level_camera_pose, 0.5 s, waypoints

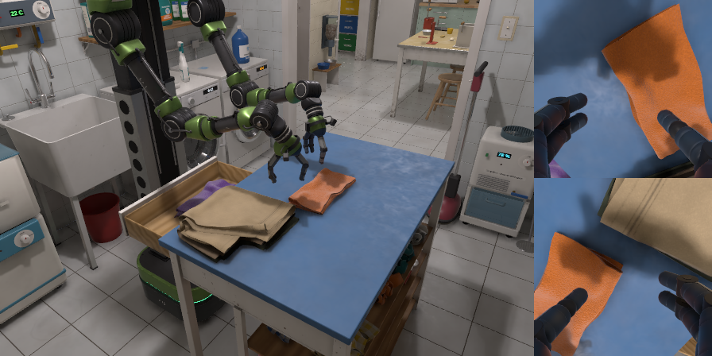R 48 662 1131, 0 100 1, -100 0 2, 76, tips 0 -47 146, 12 46 147, -12 46 147. L 159 661 1289, 0 100 0, 37 0 -93, 75, tips 0 46 146, 12 -46 147, -12 -46 147. Base. Camera 1638, -2 51 86, 100 3 0
R512666533500600501400500502076t500500500i500500500m500500500 L540665572500600500537500407075t500500500i500500500m500500500 B500500500

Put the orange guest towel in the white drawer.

R512665533500600501400500502077 L539665572500600500537500407075 B573536499
